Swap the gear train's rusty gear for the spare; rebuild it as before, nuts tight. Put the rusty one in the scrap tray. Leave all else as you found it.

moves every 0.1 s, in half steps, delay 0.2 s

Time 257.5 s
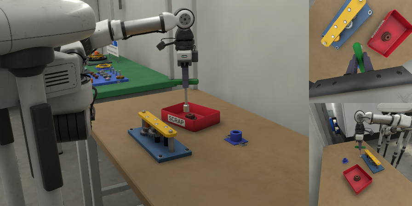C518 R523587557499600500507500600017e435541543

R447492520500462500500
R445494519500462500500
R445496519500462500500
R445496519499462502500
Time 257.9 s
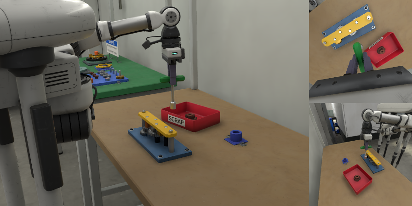C518 R511585561500600500479500598017e425542542

R445494519499462502500
R445494519500462500500e458502486
R445496519500460500500e459520494
R446500521500460500500e460520492
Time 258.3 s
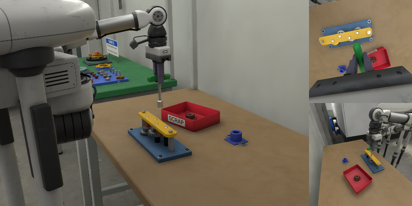C518 R499584565499600499452500588017e415540538

R449504521502464501500
R461512515500474503500
R477520507499484502500
R490516503500492500500
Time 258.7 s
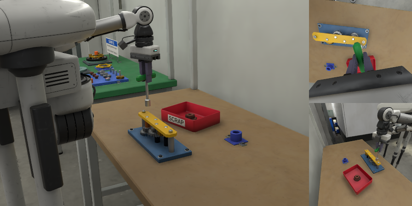C518 R488584569499600500429500571017e406543536

R497506500
hold
hold
R500506500
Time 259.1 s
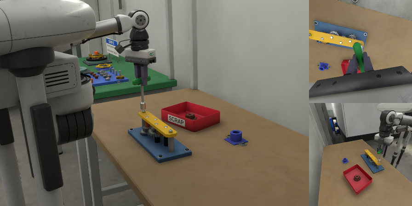C518 R485587570499600500424499565017e404544535

R500514500
R500518500
R502516501
R502510501
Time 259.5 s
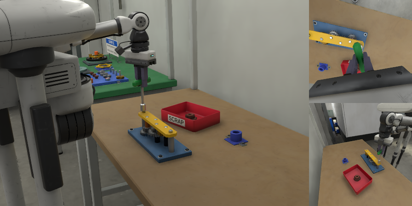C518 R485589570499600500424499565017e404545535

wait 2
R502504501
R502498501
R503498502
R503498502
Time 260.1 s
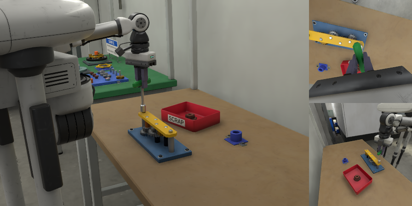C518 R485590570499600500424499565017e404545535

R502504501
R502510501
R500508500
hold
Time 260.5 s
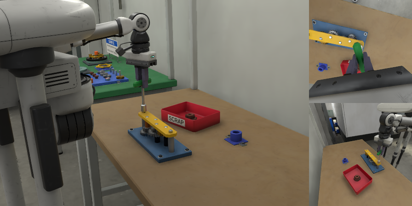C518 R485590570499600500424499565017e404545536

hold
R500498500500528500500
R500500500498558499500
R500500503498570499500
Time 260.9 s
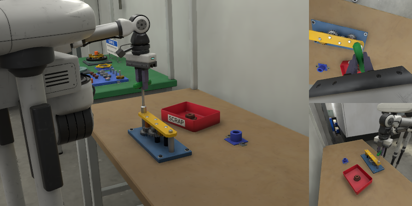C518 R485591570499600500424499565017e404546536

R502500501500570500500
R500500500501568498500
R500500500501568498500
R500500500500568500500
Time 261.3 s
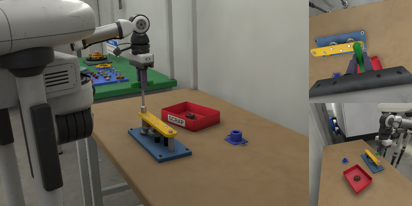C518 R485591570499600499459500591017e404550538

R502500501500568500500e501492498
R502500501500566500500
R502500501500562500500
R502500501500550500500
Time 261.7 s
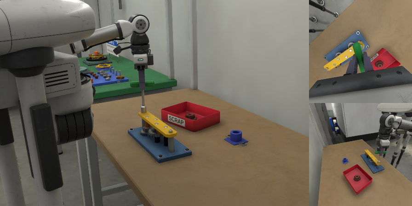C518 R485591570499600499502501600017e404552538

R502500501500536500500
R502500501502530501500
R502500501502528501500
R502500501502528501500
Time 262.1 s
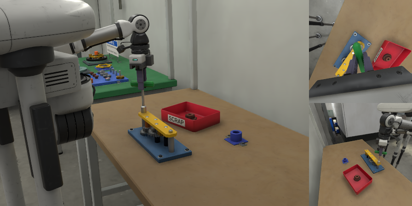C518 R485591570499600499531501595017e404553539

R502500501500528500500e500500500
R502500501500526500500
R502500501501526498500e499488494
R502500501503528500500e496484492
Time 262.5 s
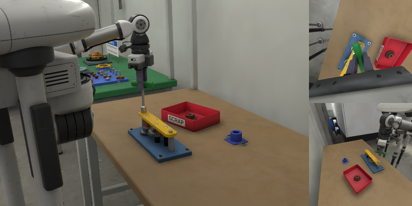C518 R485591570499600499543501590017e404553539

R502500501502528501500e499484494
R502500501500528500500
R502500501500526500500
R502500501500526500500
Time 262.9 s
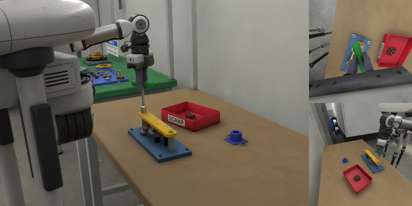C518 R485591570499600499553501585018e404551538

R502500501502526501500
R502500501502526501500
R502500501500526500500
R502500501500524500500
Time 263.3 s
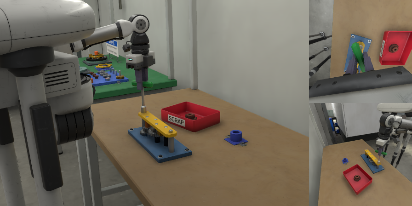C518 R485591570499600499561501579019e404551538

R502500501500524500500
R502500501501524498500
R502500501501524498500
R502500501500522500500
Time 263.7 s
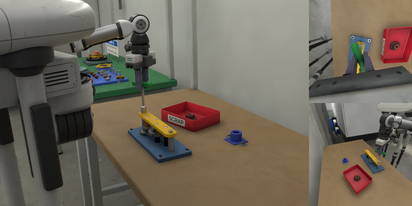C518 R485591570499600499568501573020e404552538

R502500501500522500500
R502500501500522500500
R502500501500520500500
R502500501500518500500
